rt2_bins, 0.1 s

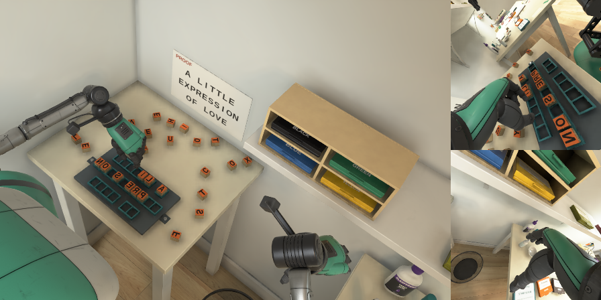R 543 -54 273, 0 0 -100, 100 0 0, 96, tips 15 -12 123, 21 106 124, 4 106 125, -13 107 122, -28 104 102. L 357 484 61, 9 4 -100, -43 90 0, 17, tips 15 -24 124, 15 -69 125, 7 -43 71, -10 -40 64, -21 -39 57. Base. Camera 132 -235 1060, 39 50 -77, 87 -47 13

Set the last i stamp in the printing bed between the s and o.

0 128 128 128 128 128 128 0 128 128 128 128 128 128 128 128 128 128 128 128 128 128 128 148 136 127 134 116 130 210 128 128 128 128 128 128 128 128 128 128 128 128 128 129 128 128 128 128
